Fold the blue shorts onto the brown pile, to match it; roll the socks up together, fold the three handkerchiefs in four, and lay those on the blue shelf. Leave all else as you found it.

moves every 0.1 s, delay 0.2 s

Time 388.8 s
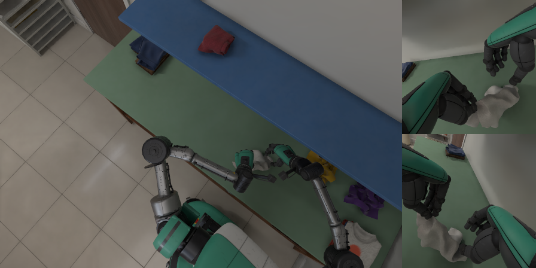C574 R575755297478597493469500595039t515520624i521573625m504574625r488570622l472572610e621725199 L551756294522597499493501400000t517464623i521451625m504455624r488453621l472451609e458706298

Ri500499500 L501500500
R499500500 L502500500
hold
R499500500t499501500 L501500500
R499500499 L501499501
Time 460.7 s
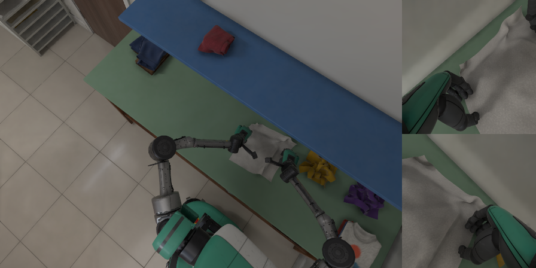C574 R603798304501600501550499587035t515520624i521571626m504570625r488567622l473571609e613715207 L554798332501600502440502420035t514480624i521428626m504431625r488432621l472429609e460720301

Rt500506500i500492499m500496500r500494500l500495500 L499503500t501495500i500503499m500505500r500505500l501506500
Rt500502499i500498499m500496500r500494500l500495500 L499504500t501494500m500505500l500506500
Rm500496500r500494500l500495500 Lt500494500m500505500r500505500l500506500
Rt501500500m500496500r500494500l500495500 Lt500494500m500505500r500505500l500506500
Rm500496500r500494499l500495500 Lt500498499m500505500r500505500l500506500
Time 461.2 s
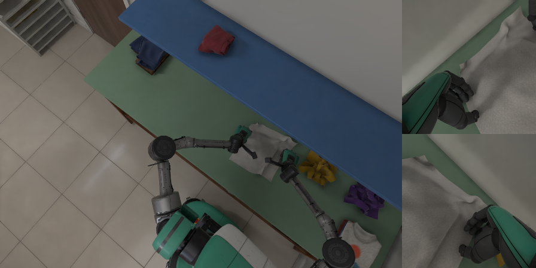C574 R603798303501600501550499587027t514522624i521565625m504564625r488559622l473563609e613715207 L554798332501600502440502420026t515477625i521433625m504439625r488438621l472438609e459720301

Rm500495500r500494499l500495500 Lt501498499m500505500r500505500l500506500
Ri500501500m500495500r500494500l500495500 L500503502m500505500r500505500l500506500
Rm500495500l500495500 Lm500505500r500505500l500506500
Rm500495500r500497500l500495500 L500503501m500505500r500505500
Ri500501500m500495500l500495500 L500504500m500506500r500505500
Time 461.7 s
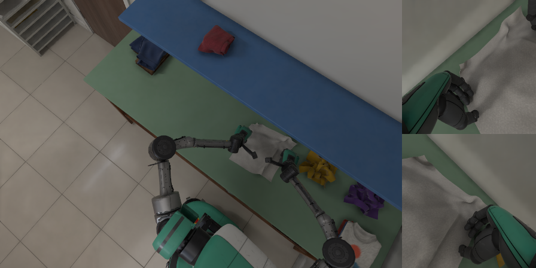C574 R603798304501600501550499587026t515521625i521567625m504557625r488549622l472555609e613715207 L554798332501600502440502420022t515476624i521432625m504446626r488446622l472447610e460720301

Rm500495500l500496500 Lt501490498i500504499m500502498r500497500l501493499
Rm500495500 Lt502475493i499512497m501506496l500493500
Rm500495500 Lt504463484i499520493m501510494r500496500l500495500
Rt501520496i500493499m500497498r500507500l501507500 L499503500t504467484i499518494m501511495r499500500l500499500
Rt503536488i499485496m500493495 L499503500t503478488i500512496m501510496r500502500l500502500
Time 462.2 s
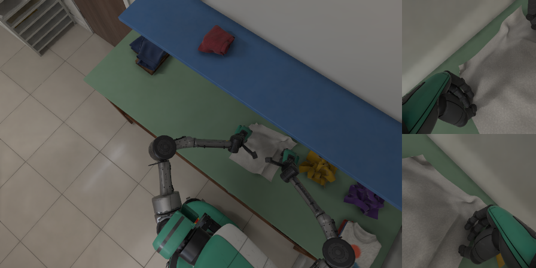C574 R603798304501600501550499587023t515521625i521569625m504550626r487547622l472549609e613715207 L555798332501600502440502420002t517462621i520440623m504449624r488446622l472444609e460720301

Rt506547480i499479493m501490494r500504500l500505500 Lt503482490i500514495r500503500l500503500
Rt505532484i499484494m501491496l500499500 L500503501t503481490i500515494m501506498r500504500l500504500
Rt503518490i500487495m501493497r500497500l500497500 L500500500t498512508i500498503m499494505r500505500l500504500
Rt503516492i500485495m501496499r500496500l500496500 Lt498511507i499498502l500504500
Rt503517491i500483494r500496500l500496500 L501501500t499508506i499500502
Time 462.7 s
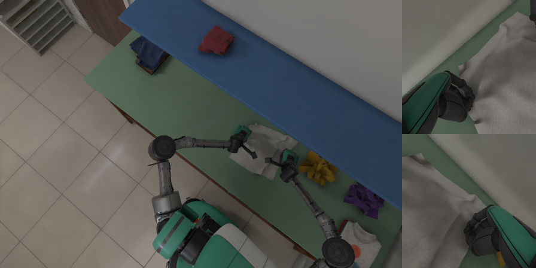C574 R603799304501600501550499587000t517553616i520558623m505539620r487553622l472554609e613716208 L554799332501600502440502420000t516449617i522444623m505461620r487450622l472448609e459720301

Rt503517490r500497500 Lt499501502i500503500
R500501500t503518489i499482493r500497500l500497500 Lt499499501i500503501m500498501
Rt503518489 Lt499505501i500500501m499489502r500492500l500494500
R500500500t499489508i500500502m499509505r500499500 L501501500t498514500i500494500m499482503r500490500l500485501
R500498501i499499502 L501499500t498521499i500484501m500484501r500486500l499482501
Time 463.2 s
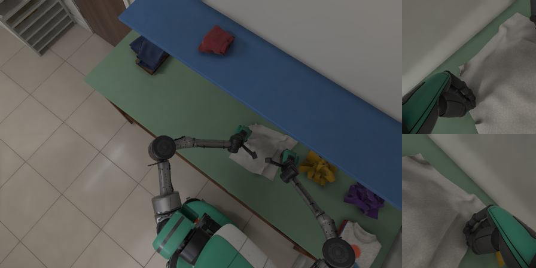C574 R603799303501600501550499586000t516553617i522558624m505538621r487547622l472549610e613715207 L554798332501600502440502420000t516457625i521446626m504453625r487451622l472450609e459720301

R500495501t499492506i499497501 L502496500499499500500t499528498i500478499m501477500r500485500l500484500
R500493501t498499502i500493499 L503493500t500525498i500482499m502474498r500484500l501485499
R500492500i500492499 L503491500t500516500i500485499m501483499r500482500l499483500
R499493499i500491499 L501492500500499501500t500512501i500486500m500485500r500480500l500482499
R499495499t499500500i499490498 L501495500r500483500l501487499
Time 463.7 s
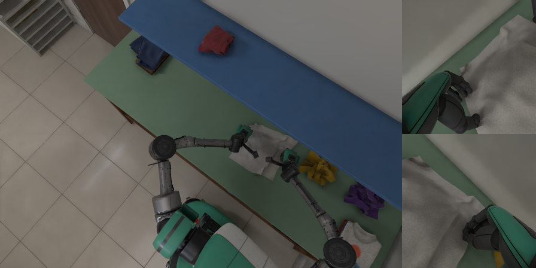C574 R603796304501600501550499587000t516547624i522557627m504545624r487547622l472548609e613714207 L555796332501600501441501420054t515489623i521421625m505419625r487427622l472422610e460719301

R500496500t499497500i499495498m500506501r500504500l500504500 L501497500
Ri499496499 Li500498500l501497499
Rt499497499
Rt499500499i500495499m500503501
Rt499502499i500495498
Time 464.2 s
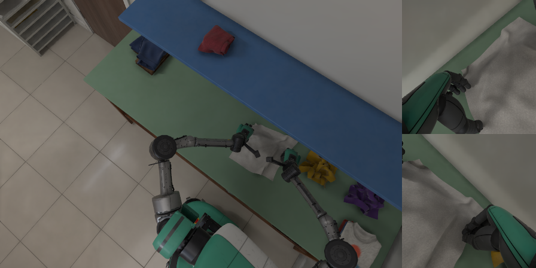C574 R603794304501600501550499587000t516544625i521555627m504548625r487550622l472552609e613714206 L556794332500600501441501419070t515496624i521411625m504411625r487410622l473409609e460719301

Rt500504499
Ri499496499m500499500
Rt500505499
Rt500504499
Rt500502499m500500499
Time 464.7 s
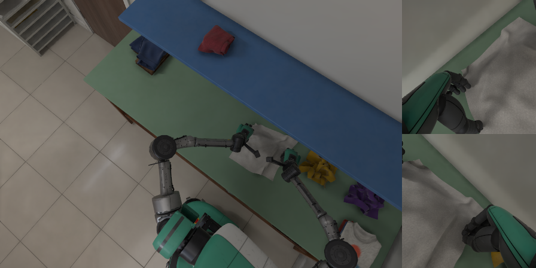C574 R603794304501600501550499587000t515543624i521553626m504550625r487551622l472552610e613714206 L556794332500600501441501419070t514496624i521411625m504411625r487410622l473408608e460719301

Rt500501499i500497499
Rt500502499
Rt500504499i500497499
hold
Rm500499500
hold
hold
Rt500503499
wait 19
Rt500502499
Ri500497499
Rt500503499
hold
Rt500503499i499498499m500501500r500501500l500501500
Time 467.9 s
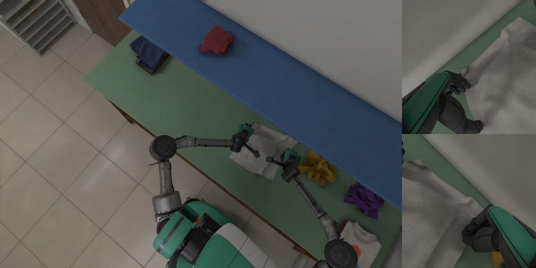C574 R603795304501600501550499587000t515543624i522552626m504549625r487551622l472552609e613714206 L556794332500600501441501419070t514496624i521411625m504411625r487410622l473408608e460719301

R500500503500502500500t499491501i500509501m500511502r499511502l497510502
R501499506500503500500t499473502i501522502m499530503r499526502l498526502 L501499500499499500500
R501499507499504500500t500463500i500534500m500531501r499535500l500531500
R502499507499504500500t500470499i499524499m500527498r501526498l502526497 L501500500
R502500507500504500500i499516498l503513497 L501500500
R502500506500504500500t500495499i499506498r501505499l502506498 L501500500500499500500
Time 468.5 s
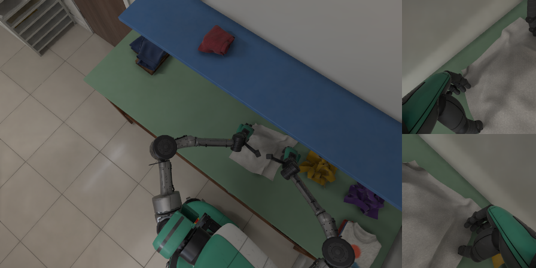C574 R603794306501600500554500584051t515514626i522580628m504579627r486581623l470581611e612714208 L556794332500600500442500419070t514496624i521411625m504411625r487410622l473408608e461719301

L501500499
R500499501
hold
hold
hold
hold
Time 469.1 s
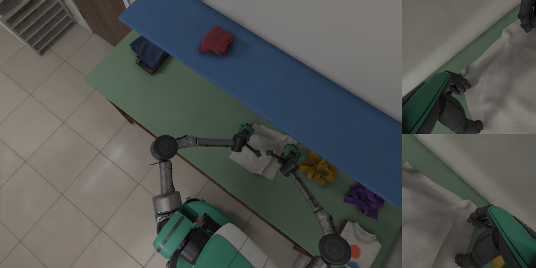C574 R604794308501600500557500582070t515505624i521589625m504589625r487590622l473591609e610715211 L556795332500600500443500418070t514496624i521411625m504411625r487410622l473408608e461719301

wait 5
R500502500501500501500 L500502500
R501505500 L500504500
R501506500 L500506500
R500506500 L500506500501500499500
hold
hold
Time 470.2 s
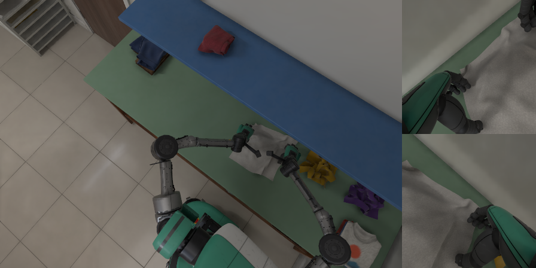C574 R604796308500600501557500582070t515505624i521589625m504589625r487590622l473591609e611716210 L556796332500600500443500418070t514496624i521411625m504411625r487410622l473408608e462719302

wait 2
R500500500
R500501500 L500501500
R500502500 L500502500
R500503499 L500503500
R500503499 L500503500
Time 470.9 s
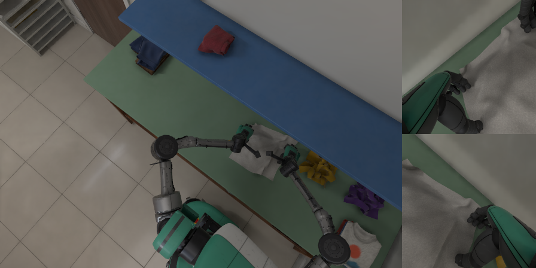C574 R604797308500600501557500582070t515505624i521589625m504589625r487590622l473591608e610717211 L556797332501600501443501418070t514496624i521411625m504411625r487410622l473408608e462720302

R500503500 L500504500
R500503500 L499504500
R500504500 L499504499m500499500
hold
R500504500m500501501
